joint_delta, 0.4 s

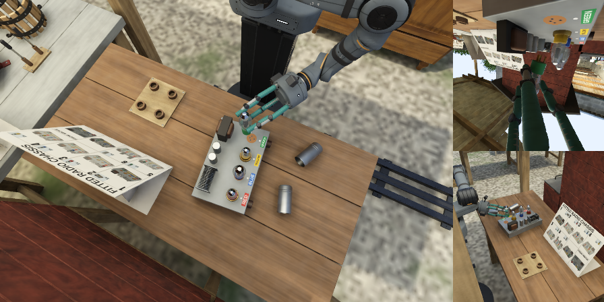R joints -15 -75 76 123 -88 84 -56, 465 131 173, 85 -51 -17, 23 62 -75, 51. Torso joints 882. Base. Camera 743 240 820, -24 -17 -95, -46 89 -4

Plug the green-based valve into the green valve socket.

R462460602480462483497488 B500500500
